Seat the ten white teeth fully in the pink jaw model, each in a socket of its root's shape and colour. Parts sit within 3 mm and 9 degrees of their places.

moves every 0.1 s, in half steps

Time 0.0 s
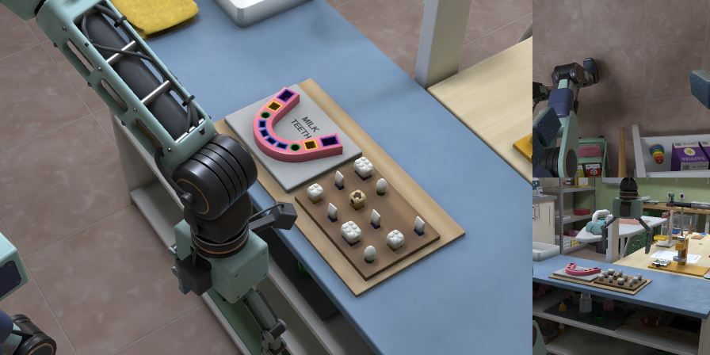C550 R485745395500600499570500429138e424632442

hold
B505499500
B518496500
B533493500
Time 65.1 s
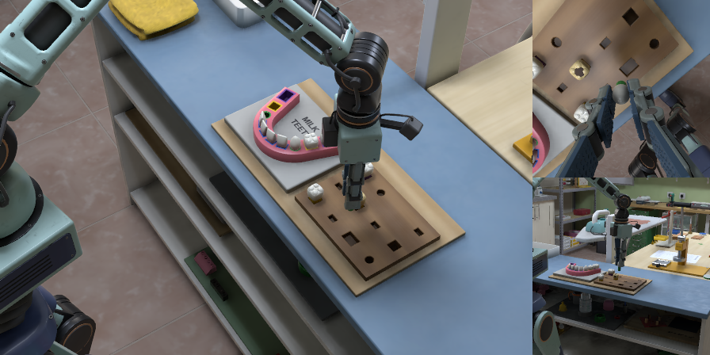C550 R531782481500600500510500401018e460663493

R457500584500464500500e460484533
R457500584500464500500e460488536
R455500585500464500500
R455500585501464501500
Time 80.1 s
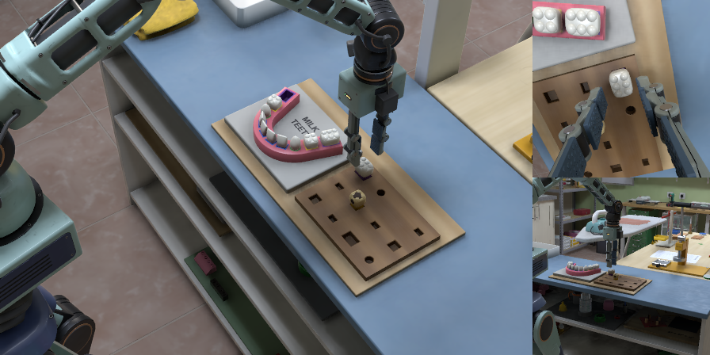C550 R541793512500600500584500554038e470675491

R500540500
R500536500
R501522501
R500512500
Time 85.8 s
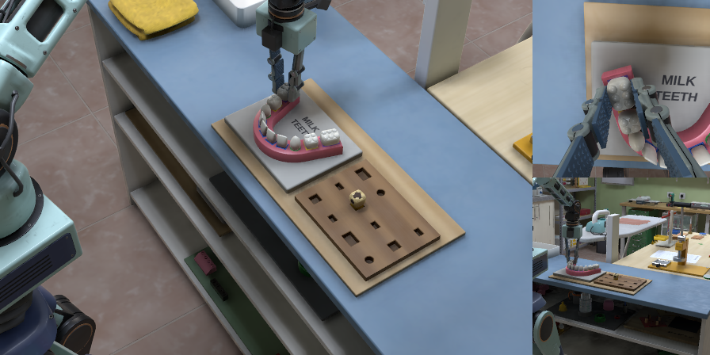C550 R507796557500600500577500437027e442680520

hold
hold
R500496500
R500480500
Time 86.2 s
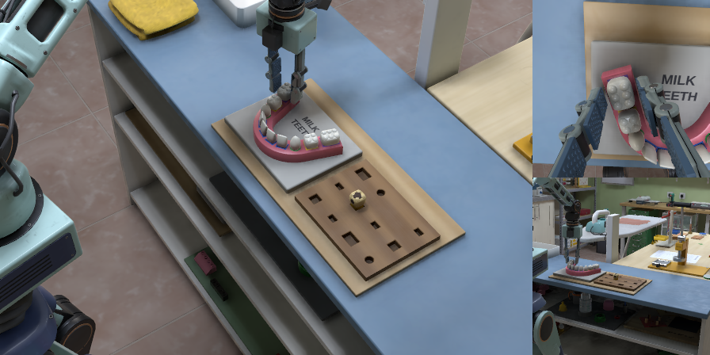C550 R508796557500600500577500437038e443680520

R500460500
R499436499
R495422494500500500540
R488418487500500500540
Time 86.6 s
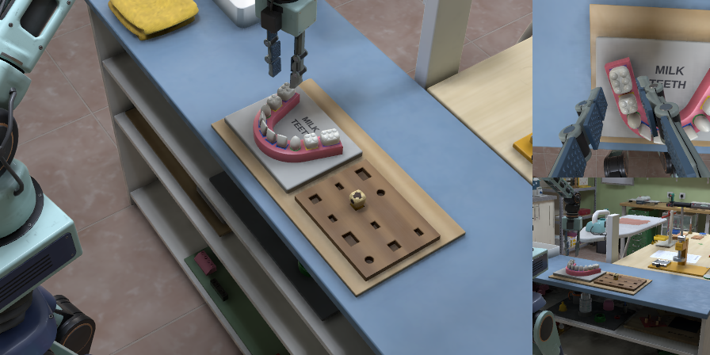C550 R507783556500600500577500437038e440672517

R479424479500500500540
R473440476500500500540
R475456474499500501540e470460487
R483478481499500501538
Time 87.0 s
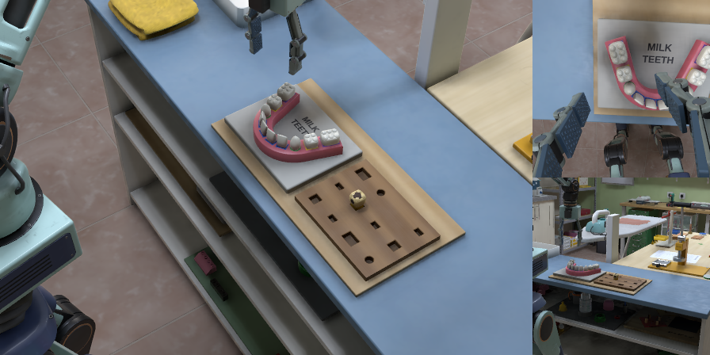C550 R502770551500600501577500436086e433660513

R491494490
R495500494
hold
hold
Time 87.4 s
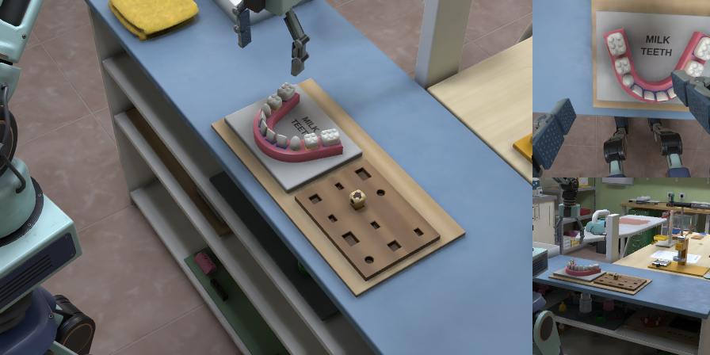C550 R501769550500600500577500436110e432658512

hold
hold
hold
hold
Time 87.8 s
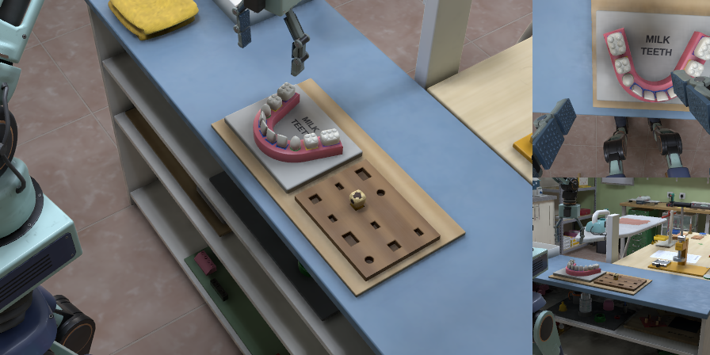C550 R501769550500600500577500436110e432658512

hold
hold
hold
hold
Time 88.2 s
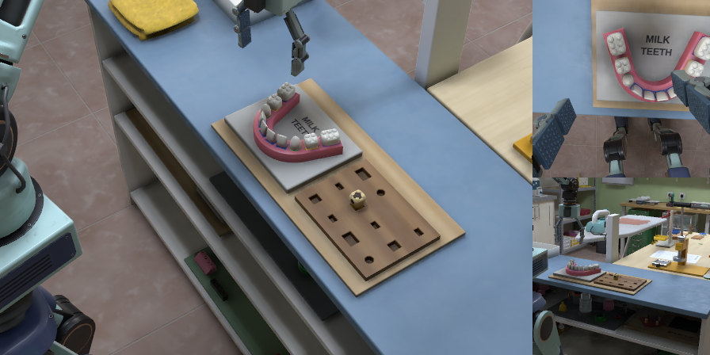C550 R501769550500600500577500436110e432658512

done
